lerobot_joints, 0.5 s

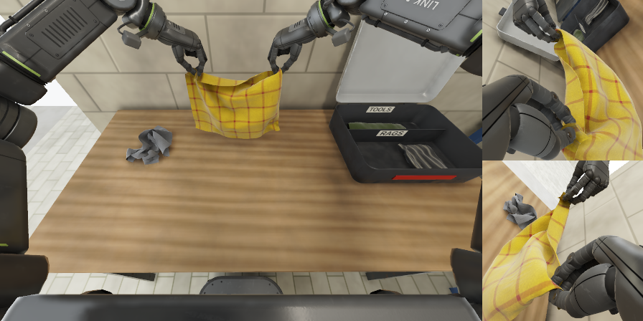R joints 115 36 -104 75 -50 57 134, 608 -103 327, 19 5 -98, 24 96 10, 0, tips 13 36 103, 20 49 105, 6 48 105, -9 36 47, -18 35 43. L joints 98 38 -75 77 109 -70 -38, 606 123 324, 20 -5 -98, -26 96 -10, 0, tips 14 -37 102, 20 -48 104, 4 -46 103, -9 -36 47, -18 -35 43. Torso joints 707. Base. Head 0 52. Camera 130 0 550, 61 0 -79, 0 -100 0
{"right_j1.pos": 115.0, "right_j2.pos": 35.6, "right_j3.pos": -104.0, "right_j4.pos": 75.1, "right_j5.pos": -49.6, "right_j6.pos": 57.1, "right_j7.pos": 134.0, "right_grip.pos": 0, "right_thumb_x.pos": 13.2, "right_thumb_y.pos": 35.5, "right_thumb_z.pos": 103.4, "right_index_x.pos": 19.8, "right_index_y.pos": 48.8, "right_index_z.pos": 105.1, "right_middle_x.pos": 5.7, "right_middle_y.pos": 47.9, "right_middle_z.pos": 104.8, "right_ring_x.pos": -8.6, "right_ring_y.pos": 36.2, "right_ring_z.pos": 46.8, "right_little_x.pos": -18.4, "right_little_y.pos": 35.1, "right_little_z.pos": 42.9, "left_j1.pos": 97.7, "left_j2.pos": 38.3, "left_j3.pos": -75.2, "left_j4.pos": 76.7, "left_j5.pos": 108.6, "left_j6.pos": -69.9, "left_j7.pos": -38.4, "left_grip.pos": 0, "left_thumb_x.pos": 13.9, "left_thumb_y.pos": -37.1, "left_thumb_z.pos": 101.6, "left_index_x.pos": 19.7, "left_index_y.pos": -47.8, "left_index_z.pos": 104.2, "left_middle_x.pos": 4.2, "left_middle_y.pos": -46.0, "left_middle_z.pos": 103.0, "left_ring_x.pos": -8.8, "left_ring_y.pos": -36.3, "left_ring_z.pos": 47.3, "left_little_x.pos": -18.4, "left_little_y.pos": -35.0, "left_little_z.pos": 43.2, "t1.pos": 707.2, "forward.pos": 0.0, "left.pos": 0.0, "turn_left.pos": 0.0, "pan.pos": 0.0, "tilt.pos": 52.0}

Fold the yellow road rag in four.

{"right_j1.pos": 110.5, "right_j2.pos": 37.3, "right_j3.pos": -106.5, "right_j4.pos": 76.7, "right_j5.pos": -48.6, "right_j6.pos": 53.9, "right_j7.pos": 129.4, "right_grip.pos": 0, "right_thumb_x.pos": 13.4, "right_thumb_y.pos": 41.0, "right_thumb_z.pos": 101.5, "right_index_x.pos": 19.1, "right_index_y.pos": 44.6, "right_index_z.pos": 103.8, "right_middle_x.pos": 5.2, "right_middle_y.pos": 44.5, "right_middle_z.pos": 103.6, "right_ring_x.pos": -8.7, "right_ring_y.pos": 36.4, "right_ring_z.pos": 46.4, "right_little_x.pos": -17.9, "right_little_y.pos": 34.3, "right_little_z.pos": 43.6, "left_j1.pos": 93.1, "left_j2.pos": 40.2, "left_j3.pos": -77.7, "left_j4.pos": 77.4, "left_j5.pos": 110.3, "left_j6.pos": -66.7, "left_j7.pos": -43.1, "left_grip.pos": 0, "left_thumb_x.pos": 14.9, "left_thumb_y.pos": -48.8, "left_thumb_z.pos": 96.4, "left_index_x.pos": 18.2, "left_index_y.pos": -40.0, "left_index_z.pos": 101.1, "left_middle_x.pos": 4.2, "left_middle_y.pos": -40.8, "left_middle_z.pos": 100.3, "left_ring_x.pos": -9.1, "left_ring_y.pos": -35.6, "left_ring_z.pos": 46.8, "left_little_x.pos": -18.1, "left_little_y.pos": -35.0, "left_little_z.pos": 43.2, "t1.pos": 705.9, "forward.pos": 0.0, "left.pos": -0.2, "turn_left.pos": 0.0, "pan.pos": 0.0, "tilt.pos": 51.9}
